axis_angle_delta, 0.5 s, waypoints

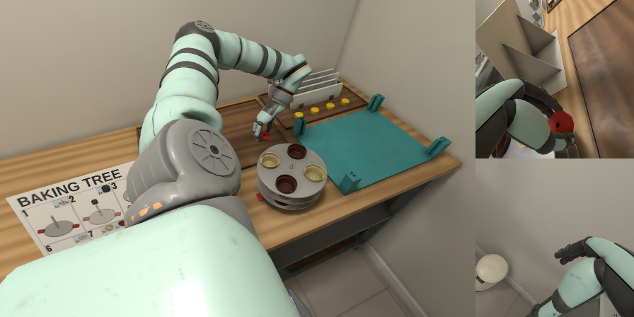R 402 -541 384, 0 0 -100, 100 0 0, 81, tips 13 -10 103, 18 89 104, 3 90 105. L 299 525 132, 0 1 -100, 93 37 0, 30, tips 13 -17 104, 18 -59 105, 4 -60 105. Base. Head 67 48. Camera 35 72 613, 24 61 -75, 92 -39 -2

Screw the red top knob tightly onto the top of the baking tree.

right position: 0.0 0.0 0.0; thumb: 0.0 0.0 0.0
left position: 1.7 -9.3 2.2; rotation: 0.00 0.00 1.00 29.8; gripper: 1.5; thumb: 0.1 -0.9 -0.2; index: 0.0 0.4 -0.1; middle: 0.0 0.4 -0.1
base: 0.0 0.0 0.0
